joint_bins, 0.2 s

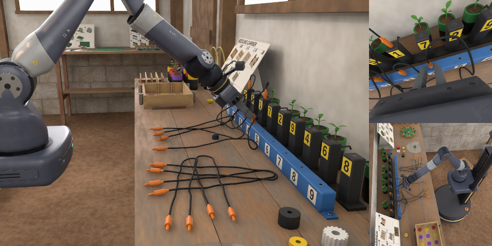R joints -10 50 78 -42 10 48, 717 91 79, 71 1 -71, 1 -100 0, 21. Torso joints 484. Base. Camera 391 -924 373, 12 95 -30, 99 -12 0

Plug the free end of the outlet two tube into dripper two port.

125 111 138 172 143 86 49 128 128 128 128
